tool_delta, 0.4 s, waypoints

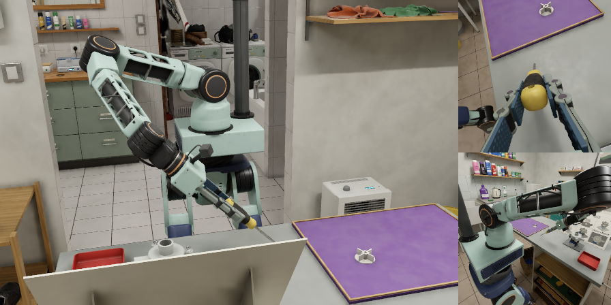R 3 516 1010, 71 70 7, 8 1 -100, 31. Base. Camera 636, -1 34 94, 100 2 0

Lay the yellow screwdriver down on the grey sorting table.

R450501511500494500469 B500500500
